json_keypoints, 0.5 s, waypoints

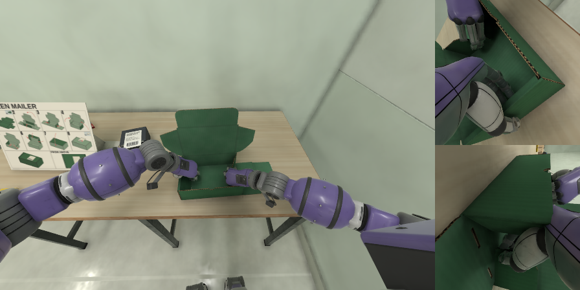R 424 -119 26, 78 -2 -62, 3 100 1, 0, tips 15 40 123, 22 54 125, 6 50 125, -10 43 56. L 420 80 40, 32 24 -92, 1 97 25, 31, tips 15 -24 124, 24 -71 125, 6 -69 125, -10 -40 66. Base. Camera 86 -10 571, 68 -9 -73, -14 -99 0
{"right": {"points": [330.1, -116.9, 100.8, 423.5, -129.4, 25.9, 424.2, -109.4, 26.1], "thumb": [15.0, 39.7, 123.5], "index": [21.6, 54.2, 124.9], "middle": [5.7, 49.6, 125.5], "ring": [-10.1, 43.3, 56.1]}, "left": {"points": [381.2, 51.3, 150.3, 419.7, 104.7, 46.8, 419.4, 55.3, 33.8], "thumb": [15.2, -24.2, 123.9], "index": [23.8, -71.4, 125.0], "middle": [6.2, -69.3, 125.3], "ring": [-9.9, -40.5, 66.0]}, "base": [0.0, 0.0, 0.000]}

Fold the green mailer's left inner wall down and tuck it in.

{"right": {"points": [326.6, -119.1, 83.4, 423.8, -131.8, 13.4, 424.5, -111.4, 13.7], "thumb": [19.4, 71.1, 107.3], "index": [19.8, 37.8, 117.3], "middle": [4.3, 34.1, 116.0]}, "left": {"points": [375.7, 43.1, 140.2, 419.5, 98.6, 42.0, 421.2, 68.4, 30.9], "thumb": [16.0, -35.3, 121.8], "index": [23.5, -65.1, 124.6], "middle": [6.3, -62.2, 123.8], "ring": [-9.9, -40.5, 62.4]}}
